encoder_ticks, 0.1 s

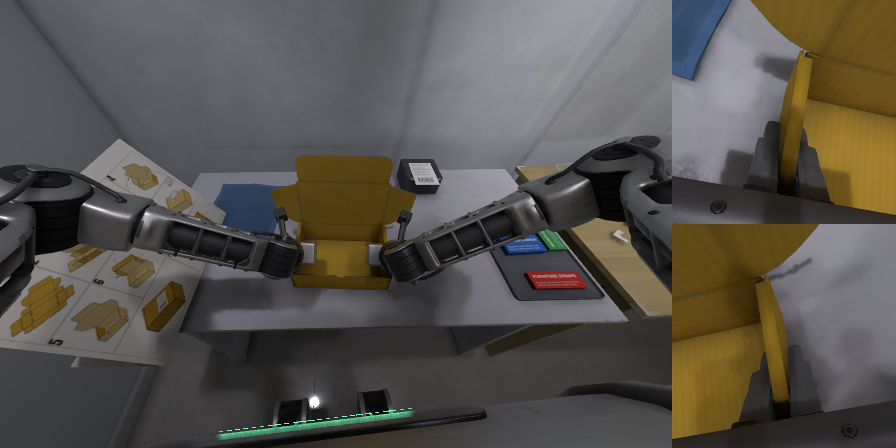R joints 79 35 -128 115 -161 70 -61, 430 -163 38, 61 -8 -79, -13 -99 1, 10. L joints 78 22 -122 104 23 -63 107, 459 60 38, 61 -8 -79, -13 -99 -1, 10. Torso joints 445. Base. Head -5 50. Camera 116 -7 545, 63 -6 -77, -9 -100 0
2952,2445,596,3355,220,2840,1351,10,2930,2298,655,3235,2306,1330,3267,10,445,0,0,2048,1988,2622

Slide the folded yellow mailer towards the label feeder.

2951,2446,597,3355,217,2843,1355,7,2927,2302,656,3237,2295,1331,3273,7,445,0,0,2048,1989,2620
